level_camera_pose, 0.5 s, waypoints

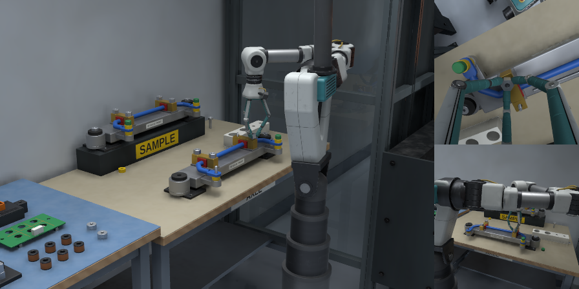R 140 706 2229, 0 100 0, -100 0 2, 18, tips 0 -14 199, 14 9 200, -13 8 199. Base. Camera 1648, 0 32 95, 100 0 0
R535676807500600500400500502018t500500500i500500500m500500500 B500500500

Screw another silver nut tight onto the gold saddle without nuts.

R535677807500600501444499583003t501520493i474484488m525486489
